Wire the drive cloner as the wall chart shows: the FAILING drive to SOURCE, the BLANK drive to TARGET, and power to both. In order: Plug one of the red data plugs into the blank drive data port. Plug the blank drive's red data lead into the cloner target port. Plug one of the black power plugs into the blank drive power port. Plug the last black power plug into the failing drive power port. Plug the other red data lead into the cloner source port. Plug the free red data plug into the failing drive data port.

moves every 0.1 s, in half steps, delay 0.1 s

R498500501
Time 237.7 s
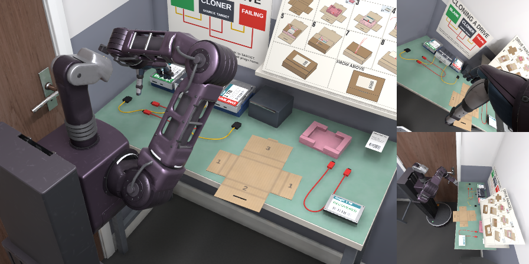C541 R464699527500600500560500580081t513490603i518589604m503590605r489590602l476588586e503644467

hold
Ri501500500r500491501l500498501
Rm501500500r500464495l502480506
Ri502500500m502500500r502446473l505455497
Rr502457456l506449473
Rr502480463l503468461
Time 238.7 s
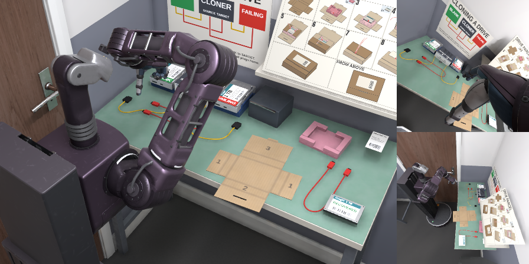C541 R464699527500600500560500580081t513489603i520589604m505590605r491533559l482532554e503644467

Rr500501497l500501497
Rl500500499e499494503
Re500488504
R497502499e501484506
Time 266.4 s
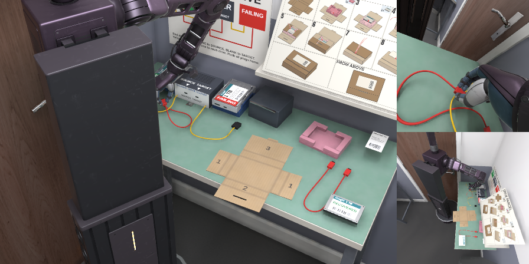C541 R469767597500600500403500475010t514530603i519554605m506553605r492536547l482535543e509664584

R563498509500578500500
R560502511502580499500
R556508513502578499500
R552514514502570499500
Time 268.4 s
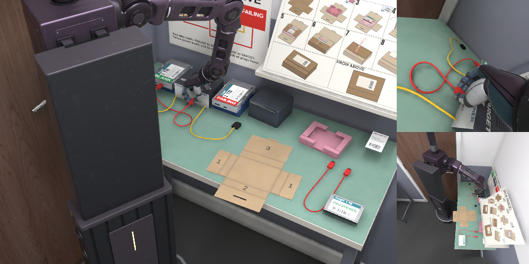C541 R491773605499600501413499548010t514530603i519554605m506553605r492536547l482535543e514667576

R503500510
R504500507500494500500
R507500508499492498500m499488495l500501500
R507500508499490498500
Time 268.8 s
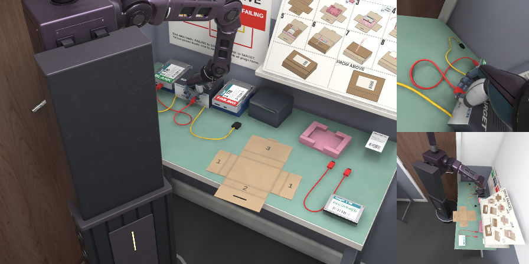C541 R492773607499600501411499546010t514530603i519554605m506553605r492536547l482535543e513667577

R509500511500492500500
R508500514
R509500516502498499500
R512500516501498497500t498520491i499488496
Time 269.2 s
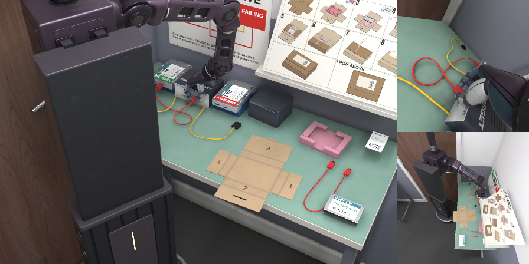C541 R492773608498600500409498542010t517531603i519555605m506553605r492536547l481535543e512668578

R513500518501500497500
R508500514499504498500
R505500509502508499500t495519491
R502500503502510499500
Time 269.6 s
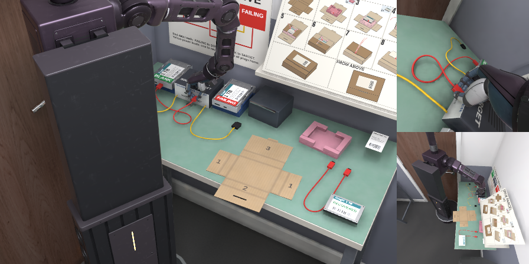C541 R493773609499600500409499542010t518531603i520555605m507553605r492536547l481535543e512669578

R496500498501510497500
R494500494501508497500
R493500492502506499500
R494500494500504500500
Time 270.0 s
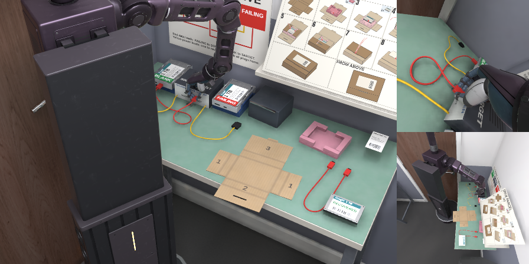C541 R493773608499600501412499547010t516530603i520554605m506553605r492536547l481535543e513668577

Rt497521491i499490497
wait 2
Rt499511496i499495499m499494498
Rt501500500i499500500m500499500
Rt500498500i500502500m500502500
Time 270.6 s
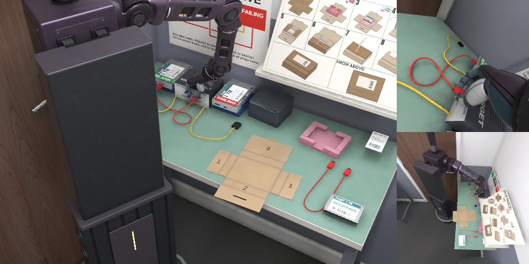C541 R493773608499600501412499548012t514529604i520554605m506553605r492536547l481535543e514667577

R497500499t500496500i500504500m501504500
Ri500504500m500504500
Ri500502500
Ri500499500m500501500
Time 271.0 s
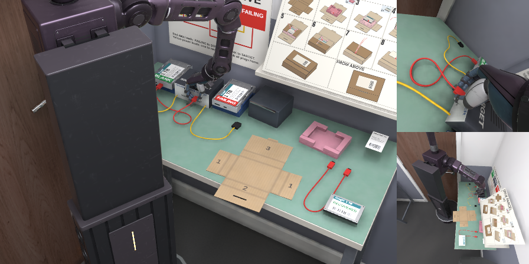C541 R492773608499600501412499548020t514525604i520558605m506558605r492536547l481535543e513667577

R497486499i500499500
R496464498
R482440497498498497500t500498500r500500501l500500501
R457426493494492490500t499497501m499500500r500499504l500498502
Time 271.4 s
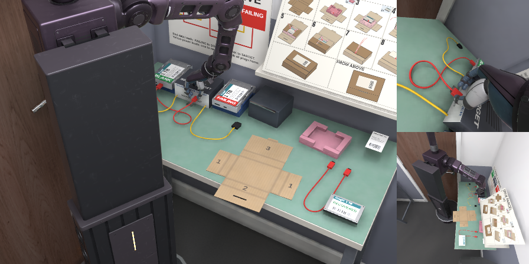C541 R491768608500600500412500548020t514525604i520557605m506558605r492536547l481535543e516661576

R435432496493488488500t499489501i500508500m499507500r500499503l501498505
R426458504497490490500r500498505l500499503
R422482509497492495500m500506500r500500503
R421492512498492497500r500501503l500500501
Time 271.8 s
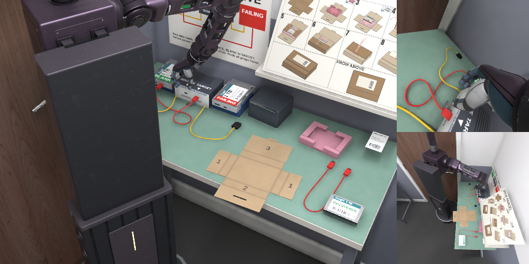C541 R479758608507600497409507542036t513515605i520564605m505564605r492534552l481534547e517654577

R416496515r500500502
R409498519l500500501
R406500522l500500501
R399502525500504500500r500499501l500500501
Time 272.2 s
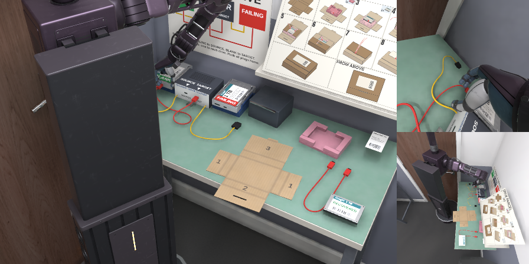C541 R462758611507600497409508540038t513514605i520565605m506565605r492534554l481534548e509656587

R382508528502510503500l501499502
R371512529504516507500
R377516523506522510500
R399516517506528510500e447548520
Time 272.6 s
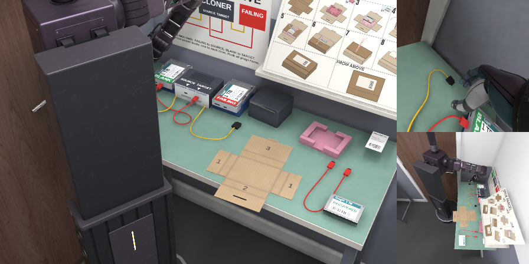C541 R438761617503600498413504548038t513514605i520565605m506565605r492533555l482533550e492660599

R427518510504534507500e463546508
R457516506502530503500e478536501
R480510502e490520499
hold
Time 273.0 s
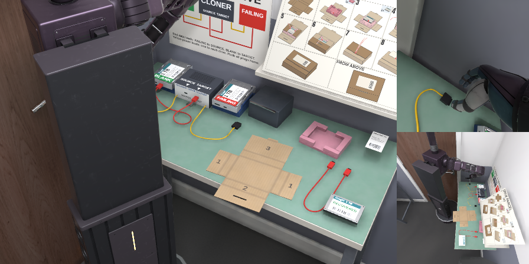C541 R428764619500600500423500564038t513514605i520565605m506565605r492533555l482533550e487667600

hold
R499498498502500499500
hold
hold
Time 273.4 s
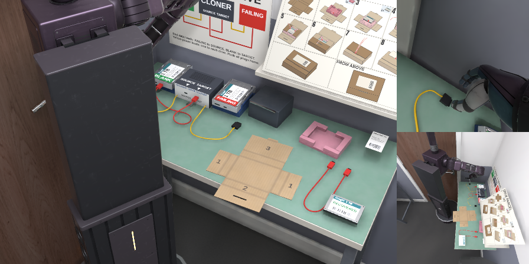C541 R428764619500600500423500564038t513514605i520565605m506565605r492533555l482533550e486667600

R501512497
R500528496500502500500
R500546496500504500500
R501554497500504500500
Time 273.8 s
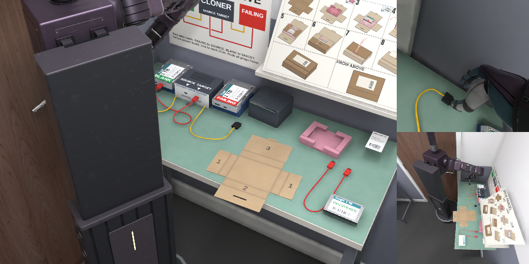C541 R428767618500600500423500564038t513514605i520565605m506565605r492533555l482533550e486669599

R501558497500504500500
R501554497
R499542498
R501528497
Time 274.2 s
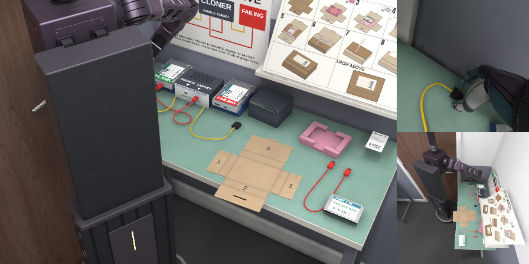C541 R428779618500600500425500566038t513514605i520565605m506565605r492533555l482533550e483678597

R498514497
R499504498
hold
Rt500506500i500494500m500494500
Rt500503500i500498500m500498500
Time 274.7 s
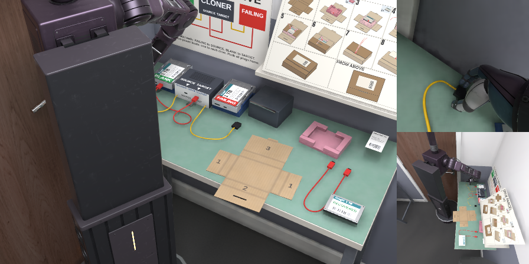C541 R428781618500600500425500566038t513514605i520565605m506564605r492533555l482533550e482682595

Rt500510498i500495499m500495499r500500499l500500499
Rt501518495i499491498m499492497r500500498l500500498
Rt502522493i499489497m499489496r500500497l501500498
Ri499491498l501500498
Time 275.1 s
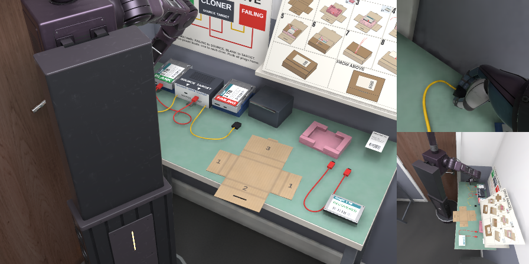C541 R428781618500600500425500566022t513524603i519559605m505559604r492533554l482533549e482682595

Rt501516495i499490498m500491498r500500498l501500498
Rr500500498l500500498
Rt501517495i499490498m500490498r500500498l500500498
Rt501518494m500490497r500500498l500500498
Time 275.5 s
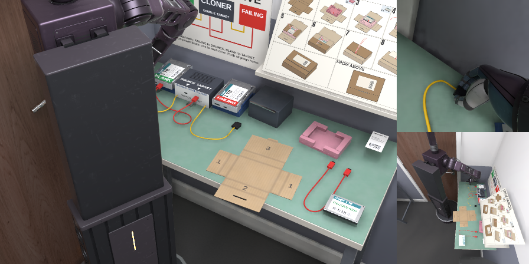C541 R428781618500600500425500566020t513525603i519557605m505557605r492533551l483533546e482682595

hold
Rr500501498l500501498
R499492498t502520493i499489497m499490496l500501499
R499478498t502521493m499489496
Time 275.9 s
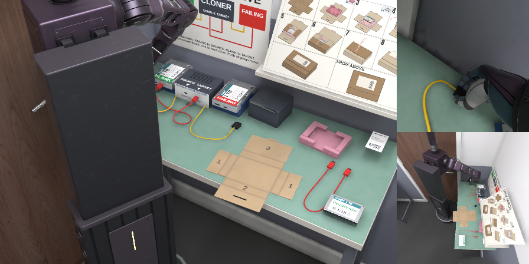C541 R428781618500600500425500566020t513525603i519557605m505557605r492534549l482534544e482681595

R503460501t502521492r499501499l500501499
R506444503e521450516
R522436506500496500500e532442511
R540432513500492500500e548436502
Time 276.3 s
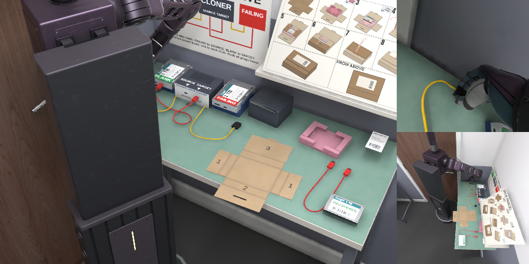C541 R430771619500600500424500565019t513525604i519557605m505557605r491535548l482534543e486673598

R562448522500486500500t501521492r500501499l500501500e556450488
R572478527498480501500
R568510530500478500500
R555532526500482500500
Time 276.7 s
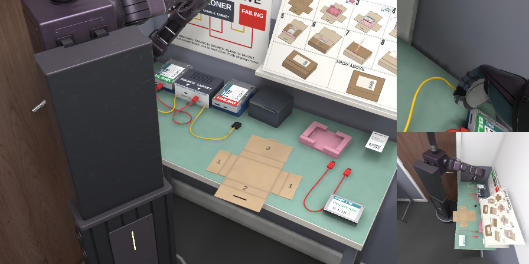C541 R441765623500600500418500558019t513525604i519557605m505557605r491536547l482535543e494667595

R534540519
R519538512
R507526508
hold
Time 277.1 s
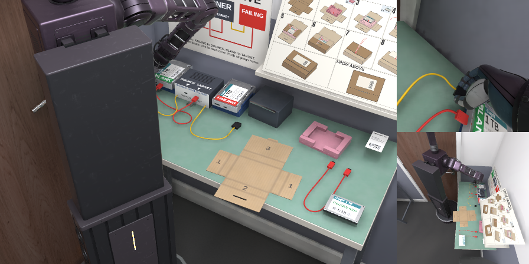C541 R448773627500600500415500553019t513525604i519557605m505557605r491536547l482535543e497675590

hold
hold
R504500502500496500500
R510500508499494503500
R512500512
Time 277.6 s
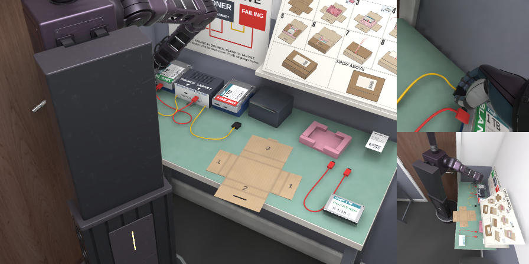C541 R449774628500600500414500551019t513525604i519557605m505557605r491536547l482535543e497678588

R510498513500498500500
R506498510
R505498509500496500500
R504498507500494500500
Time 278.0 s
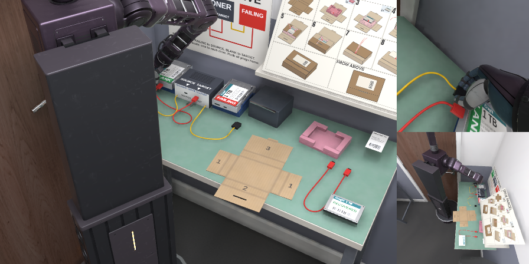C541 R451774630499600500413499550019t513525604i519557605m505557605r491536547l482535543e497679587

R505498509500492500500
R507500508500492500500
R508500509502492499500
R510500513502494499500t499520493
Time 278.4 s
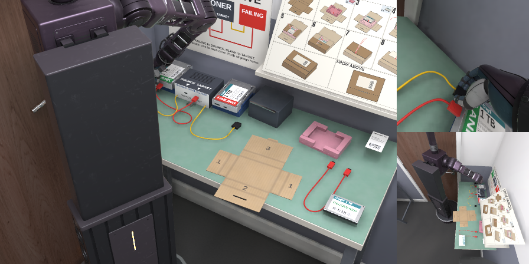C541 R452774631498600499411499546019t514525604i519557605m505557605r491536547l482535543e497680587

R511500515
R512500516
R513500518
R509500516502504499500
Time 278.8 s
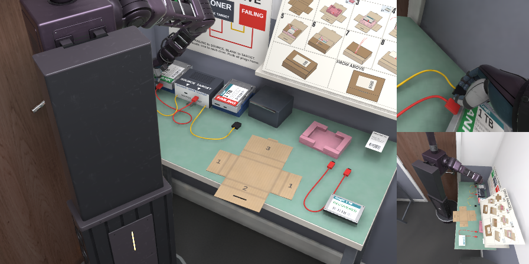C541 R453774633498600499410499543019t516526604i519558605m505557605r491536547l482535543e496681587

R507500512502508499500t495519492i499487496
R503500505502510499500
R497500499501510497500
R495500496501510497500
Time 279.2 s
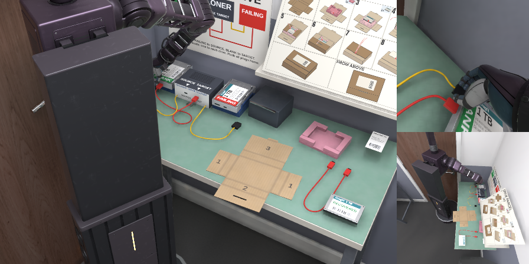C541 R453774633498600499411499546019t516525603i520558605m505557605r491536547l482535543e496680587

R494500494
hold
R497500495500502500500
hold
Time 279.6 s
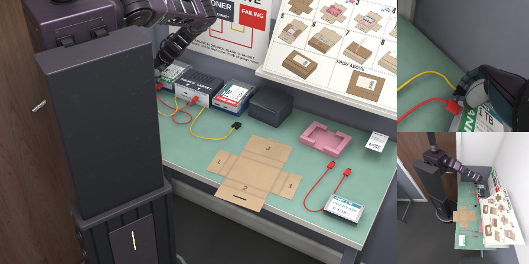C541 R452774633499600500413499550019t513525603i520557605m505557605r491536547l482535543e497679588

hold
hold
R497500499t499511497i500494499m500494498
R496500500t501500500i500501500m500499500
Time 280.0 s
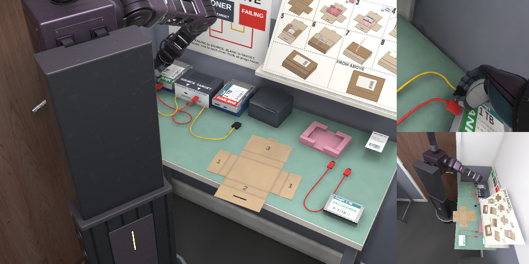C541 R452774632499600499414499551019t512525603i519557605m505557605r491536547l482535543e497679588

Rt500498500i500502500m500502500
R496500500t500498500i500503500m500503500
hold
Ri500501500m500501500
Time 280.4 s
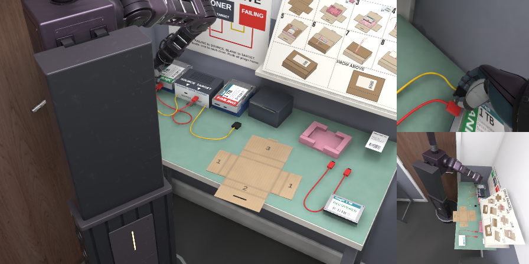C541 R452774632499600499414499550024t513522604i520559605m505559605r491536547l482535543e496679588

Ri500499500
R498486501t499499500
R497466499
R504444491500490500500t499499500i500499500
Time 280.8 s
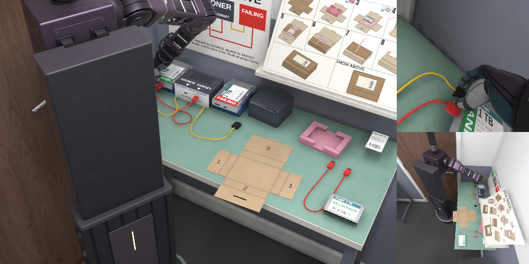C541 R452771633499600499414499550025t512521604i520559605m505560605r491536547l482535543e497676589

R513432474500474500500t500498500i500500501r500500501l500499502
R526436462500450500500t500493500i500506500m500505500r500499503
R537454457500426500500t500493501r500497504l501498505
R546474457500410500500r500499505l500499502
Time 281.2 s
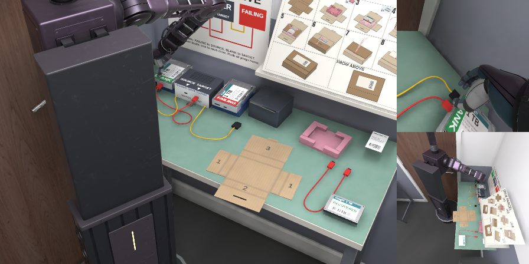C541 R455761628499600500405499530032t512517604i520562605m505562605r492535549l482534545e503668588

R552484458500402500500l501498503
R554490457500400500500r500500502l501499502
R557494455497400499500t501500500m501501500r500500502l501499502
R559498454497402499500
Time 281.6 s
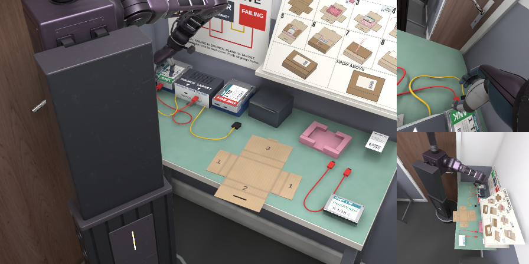C541 R467757619500600500409500458038t512514605i520565605m505565605r492534554l482532548e504668587

R562500455499404498500r500500502l500500501
R566500454500404500500
R568502453499406498500
R569502452499406498500l500501501
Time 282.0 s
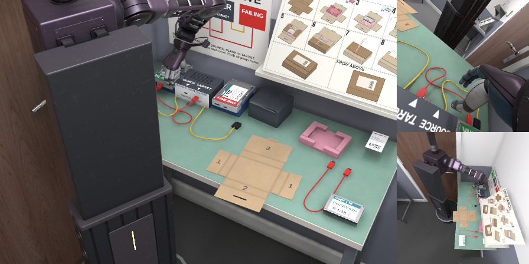C541 R480758610500600500452500412039t513514605i520565605m506565605r492534555l482532549e503668588

R571504451499408498500
R573504450500408500500
R575504447498410501500
R580504446499412498500
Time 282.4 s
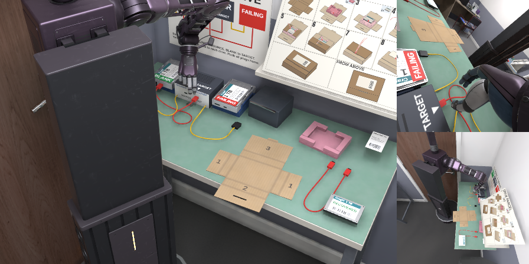C541 R494759601500600500512500401039t513514605i520565605m506565605r492534556l482533550e507665586

R582506445499416498500
R582506443500420500500
R587508439500424500500
R587510439500434500500
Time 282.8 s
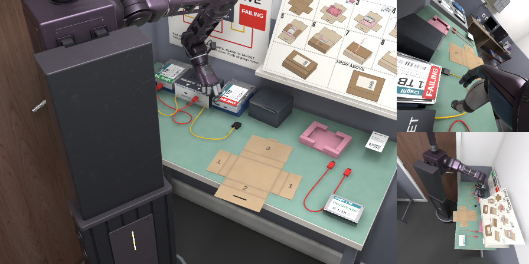C541 R511760590500600500562500422039t513514605i520565605m506565605r492534556l482533550e513659580

R584512442500450500500
R570512450500468500500
R554514461
R532512476499496498500
